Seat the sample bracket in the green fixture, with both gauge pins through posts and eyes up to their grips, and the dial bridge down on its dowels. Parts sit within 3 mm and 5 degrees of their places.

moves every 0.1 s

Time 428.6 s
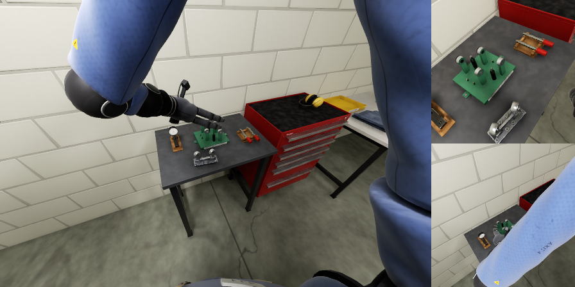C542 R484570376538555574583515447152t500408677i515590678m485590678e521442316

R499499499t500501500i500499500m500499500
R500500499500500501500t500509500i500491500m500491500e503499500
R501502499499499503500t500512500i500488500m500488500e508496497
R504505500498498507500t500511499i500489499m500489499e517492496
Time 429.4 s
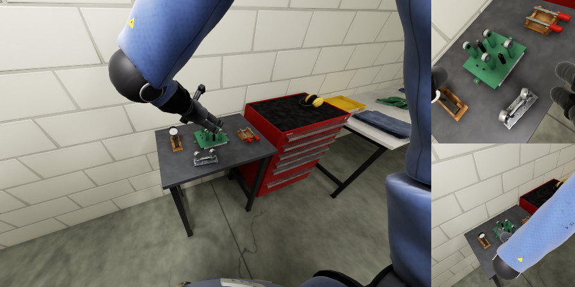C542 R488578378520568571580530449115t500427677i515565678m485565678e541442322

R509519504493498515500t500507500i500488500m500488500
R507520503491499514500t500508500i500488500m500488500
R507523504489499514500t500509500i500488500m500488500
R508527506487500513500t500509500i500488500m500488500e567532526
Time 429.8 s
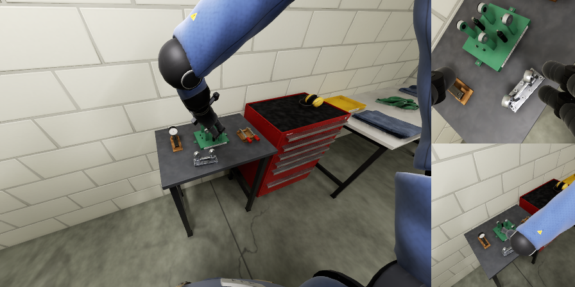C542 R491588380504579561574539445091t500437677i515551678m485551678e567450333

R509533507484501511500t500509500i500488500m500488500e563538526
R508539508480502509500t500510500i500488500m500488500e555544528
R507543509476503507500t500510500i500488500m500488500e545548529
R505545509474504503500t500511500i500488500m500488500e528546529
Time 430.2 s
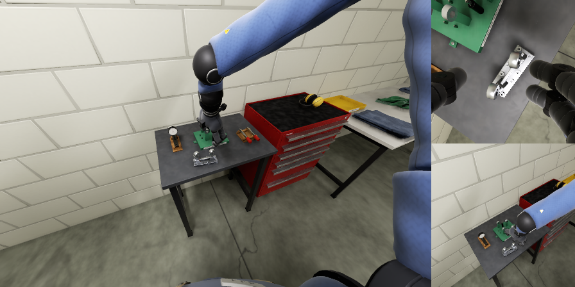C542 R494606383496594534567527431064t500449677i515536678m485536678e587467344

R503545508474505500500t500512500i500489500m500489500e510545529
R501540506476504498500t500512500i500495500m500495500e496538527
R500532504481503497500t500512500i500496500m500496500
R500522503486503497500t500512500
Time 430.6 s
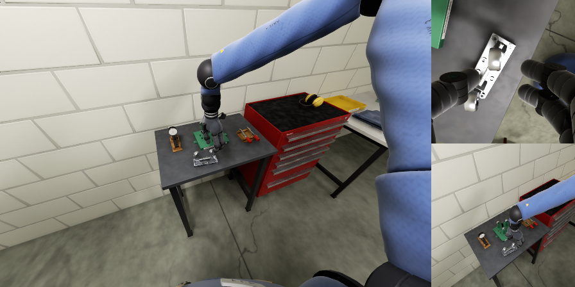C542 R495623385501600502563501423041t500464677i515528678m485528678e587482354

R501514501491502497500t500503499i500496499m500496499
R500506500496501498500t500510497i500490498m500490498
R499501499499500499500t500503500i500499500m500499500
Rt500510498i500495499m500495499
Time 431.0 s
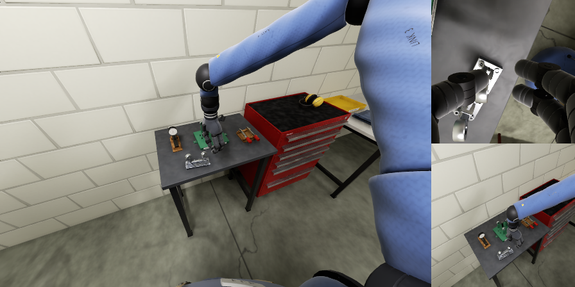C542 R496625386503600496562495422027t500473676i515523677m485523677e584486357

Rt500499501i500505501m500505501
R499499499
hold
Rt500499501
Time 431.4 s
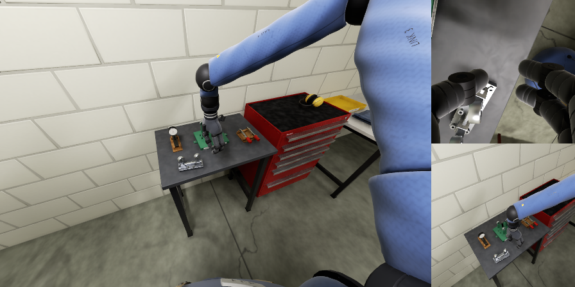C542 R496625386503600496562495422031t500472676i515526678m485526678e583486357

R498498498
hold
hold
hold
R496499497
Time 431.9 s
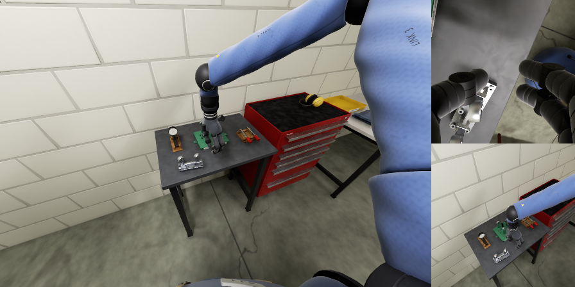C542 R495625385503600496562495422032t500472677i515526678m485526678e583486357

R491499496
R484499494
R478499492
R472499489e477502504
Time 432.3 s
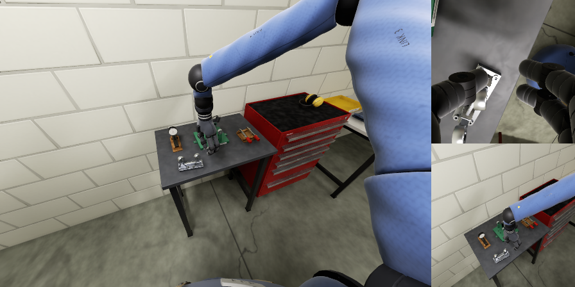C542 R490625383503600496562495422032t500472677i515526678m485526678e578486358

R468499487e474502504
R469499488e476503505
R475499490e481504505
R483499493e487504503
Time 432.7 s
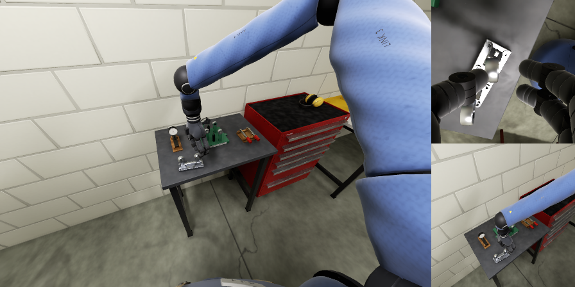C542 R477625379504600496562495422032t500472677i515526678m485526678e568486360

R489499495e492504502
Re497503502
hold
R499499499
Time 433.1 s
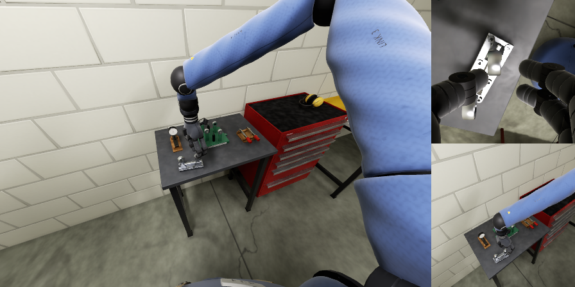C542 R475625378503600496562495422032t500472677i515526678m485526678e566487360

hold
hold
R498501500500501500500
R498504501
R498508503
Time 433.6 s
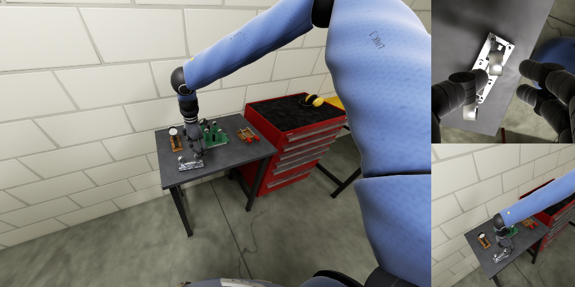C542 R475626378503600496562495422032t500472677i515526678m485526678e566488361

R497511503
R497515503
R498517502
R499515500
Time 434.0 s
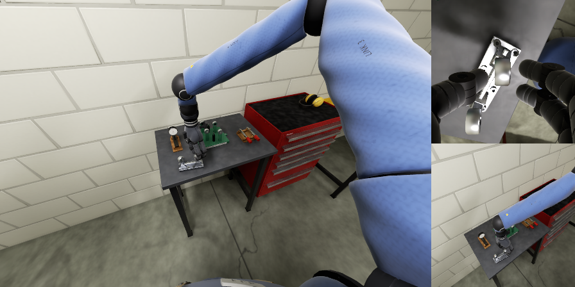C542 R474633380503600496562494422032t500472677i515526678m485526678e564492363

R499511499t500504500i500496500m500496500
R499508499t500505500
R499504499t500505500i500495500m500495500
R499501499t500505500i500495500m500495500
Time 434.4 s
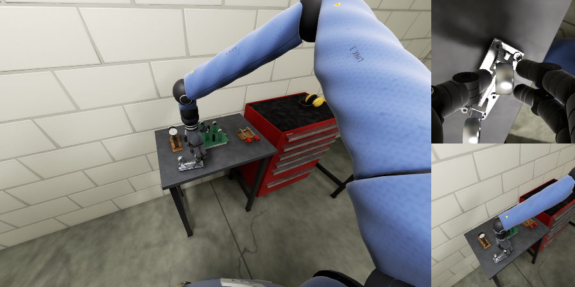C542 R474637380503600496562495422023t500477677i515523678m485523678e563495364

Rt500505500i500495500m500495500
Rt500505500i500495500m500495500
Rt500505500i500495500m500495500
Rt500504498i500497499m500497499
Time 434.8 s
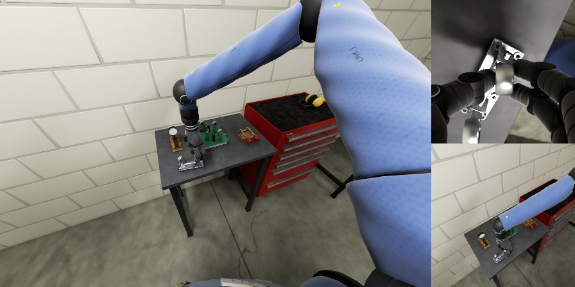C542 R474637380503600496562495422012t500483676i515518678m485518678e563495364

Rt500513494i500490496m500490496
Rt500521490i500484493m500484493
Rt500523488i500482492m500482492
Rt500523489i500481492m500481492
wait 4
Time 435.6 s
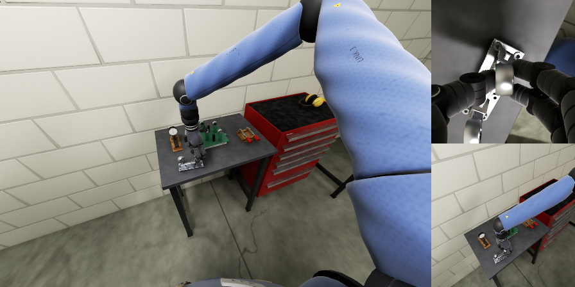C542 R474637380503600496562495421011t500484675i515517677m485517678e564495364

R499498498
hold
hold
hold
R499494499e498496498
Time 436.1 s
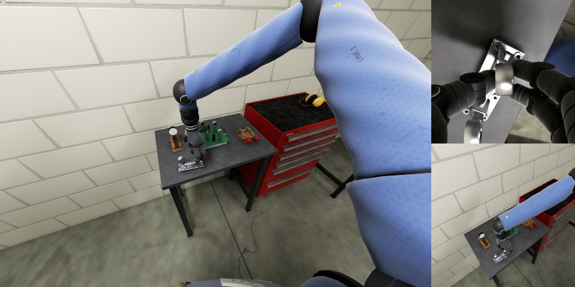C542 R474637380503600496562495421010t500484675i515517677m485517678e564495364

R499488500500502500500
R499478503500507499500
R500471507500514499500
R501464513501522499500t500521490i500485493m500480491
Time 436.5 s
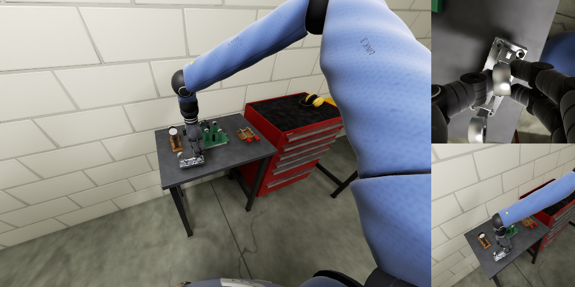C542 R474628383503600496549495413009t500485675i515515677m485518678e565491362

R501459518502530499500
R502460522502536499500e507491495
R501463523502540499500e504494496
R501468524503541498500e502498499
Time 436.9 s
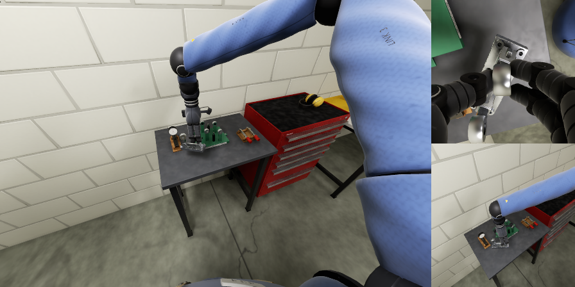C542 R475612392503600497496497400009t500485675i515515677m485518678e569486360

R501472525503541498500e501502501
R502478526503541499500e500504502
R502483526503540499500e497504502
R502487526503540499500e491496499
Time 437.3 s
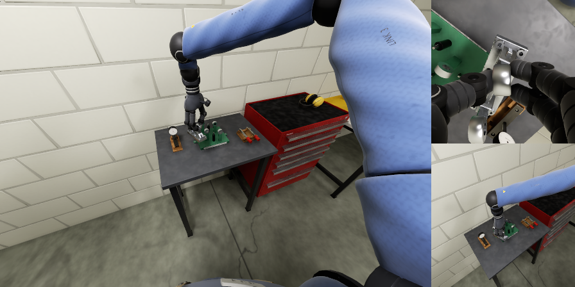C542 R477604404504600498440501420009t500485675i515515677m485518678e568487360

R502490526504541499500e491498500
R502493525504541499500e493507504
R502497526504541500500e491504502
R502499526504540500500e490503502
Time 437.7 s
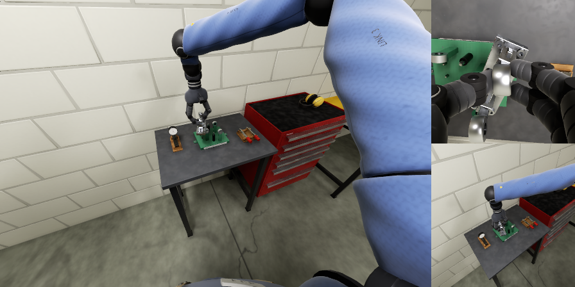C542 R478602416504600500405504469009t500485675i515515676m485518678e565487360

R502498525504541500500e492510506
R502499523504541500500e490507504
R502500523505541500500e487506504
R501499522505540500500e491512506
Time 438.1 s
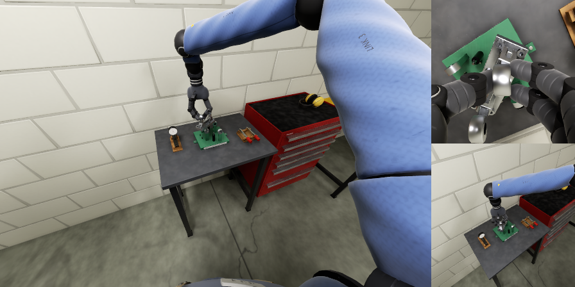C542 R479603427505600501405504529009t500485675i515515676m485518678e561489361

R501500521504541500500e490512506
R502501520504541500500e487507504
R501501519504540500500i500485494m500479490e488510505
R501501517504536500500e491514506
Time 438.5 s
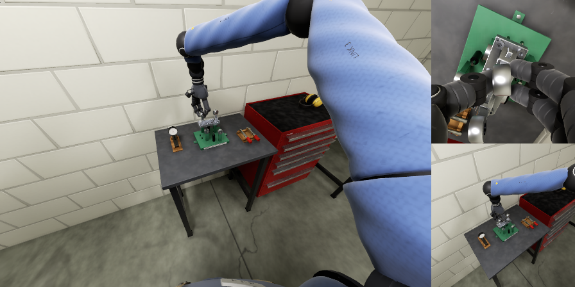C542 R480605436505600502438501578009t500485675i515515676m485518678e557493363

R501500515504530500500e488506502
R501499510503522500500e488501500
R499497505502514500500e491503501
R499498501
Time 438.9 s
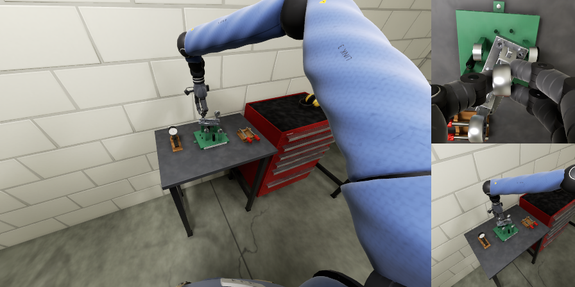C542 R480605440505600504463499593009t500485675i515515677m485517678e555494363

hold
R500498499501500499500
R499497499
hold
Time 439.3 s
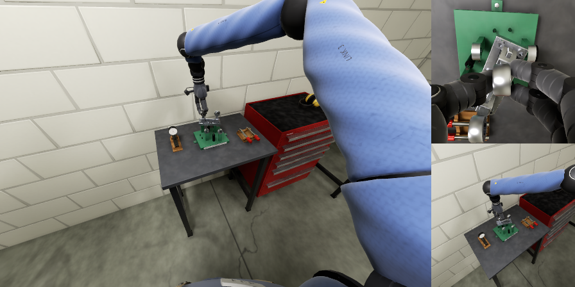C542 R480605440506600504463498593009t500485675i515515677m485517678e555494363

hold
R500498499499501499500
R500499499499502500500
R501503500498502500500
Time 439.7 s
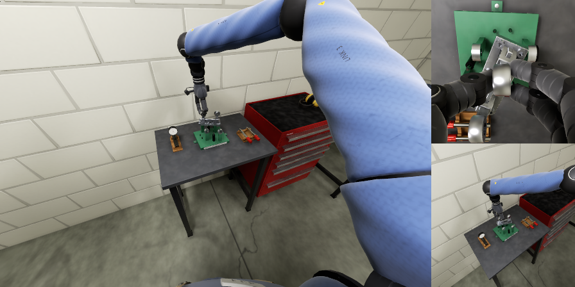C542 R481606440505600503465499594009t500485675i515515677m485517678e554494364

R502506501497503501500
R502512501497504501500
R502518501498504501500
R501524499498503500500
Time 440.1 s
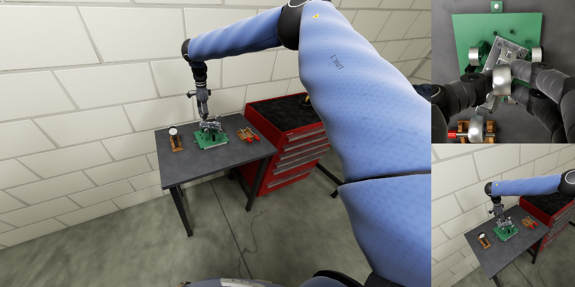C542 R482613441503600499470502595009t500485675i515515677m485517678e555500366

R500525499e496520507
R499524498e496517506
R499520498i500486495m500478490e497515505
R499514498500500500500e497513504
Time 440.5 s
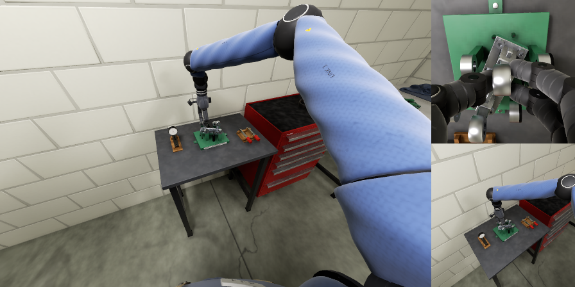C542 R482624441503600498470503595009t500485675i515515677m485517678e555506368

R499507499e496508502
R499501499
hold
hold
hold
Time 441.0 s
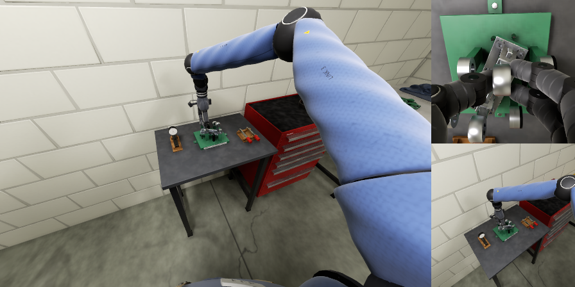C542 R482625441503600498470503595009t500485675i515515677m485517678e555508369

R499500499
R499502499500500500500
R499505499
R499507499
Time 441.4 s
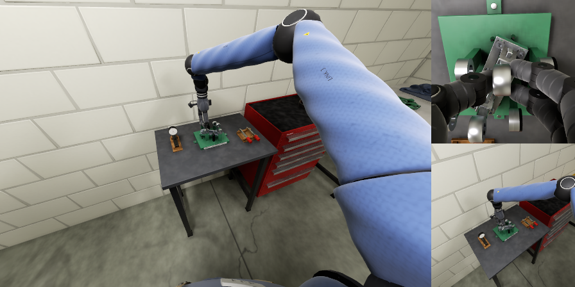C542 R482627442502600498470503595009t500485675i515515677m485517678e555509369

R498507498500500497500
R496505498500500495500
R495506499500500495500
R496507500500500495500
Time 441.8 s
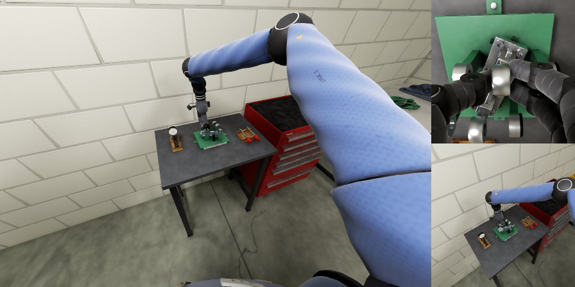C542 R481629442506600499471503596009t500484676i515514677m485517678e551510370

hold
hold
hold
Rt500522490i500489495m500479490
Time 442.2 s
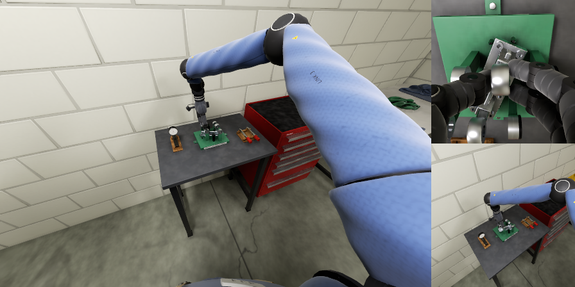C542 R480630442508600500470503595009t500483676i515513677m485516677e549510370

hold
R501501501
R502499501498501499500
R503493500498501501500
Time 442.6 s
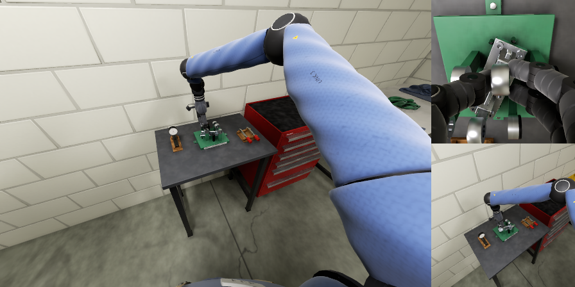C542 R480630442508600499470503595009t500483676i515514677m485516677e549510370

R504487500498501502500
R504482500499501502500
R502481498500501502500
R501484497500501502500
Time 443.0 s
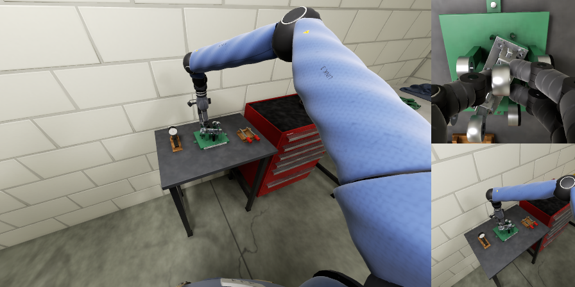C542 R482624441504600499471502596009t500484676i515515677m485517677e554508369

R500489498e499498499
R499494499499500500500e494501500
R499497499e495502500
Re495504501
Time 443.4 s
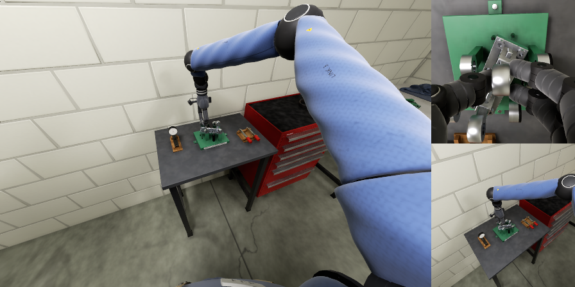C542 R482623441503600498471503596009t500484676i515515677m485517677e556506368

hold
hold
R499498499
R499500499
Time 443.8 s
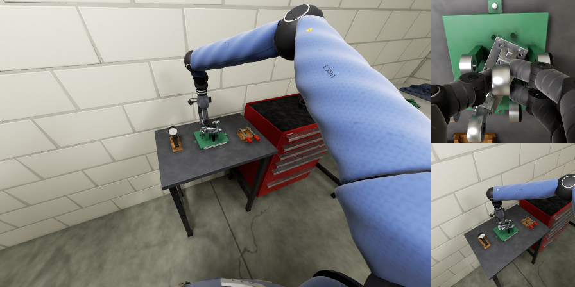C542 R482623442503600498471503596009t500484676i515515677m485517677e556507368

R499503499
R499503499500499499500
R499503499
R499502499
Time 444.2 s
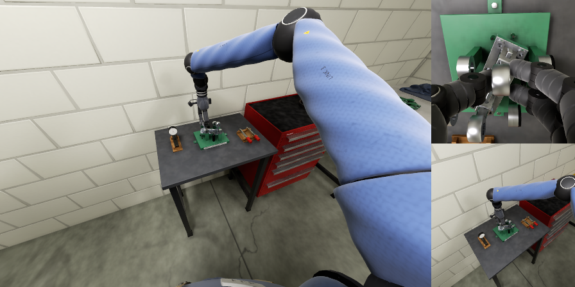C542 R482625442503600497470503595009t500484676i515515677m485517677e555508369

R499500499499500500500
hold
hold
hold
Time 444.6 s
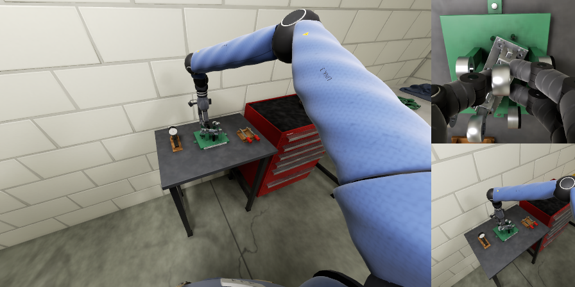C542 R482625442502600497470504595009t500484676i515515677m485517677e555509369

R500500498
R500503498
R499505498
R499506498
